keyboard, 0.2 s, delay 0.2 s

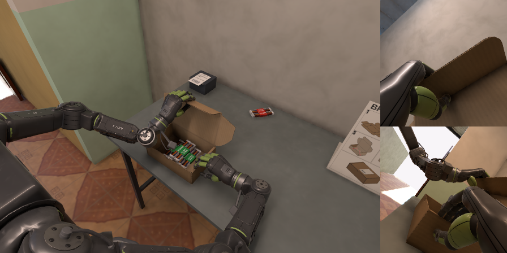R 37 687 477, -61 65 45, -52 -76 39, 22, tips 15 28 124, 21 65 125, 4 66 125, -12 65 121, -28 68 109. L 5 530 690, 68 23 70, -16 97 -17, 0, tips 16 -43 121, 21 -58 124, 4 -58 124, -12 -57 122, -27 -62 109. Base. Camera 759, 0 70 72, 100 0 0

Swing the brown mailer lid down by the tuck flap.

R> x15 ring 0 0 1 L> d11 f10 w14 i3 l3 z5 thumb 0 -1 0 index 0 2 0 middle 1 1 0 ring 0 1 -1 little 0 -1 1
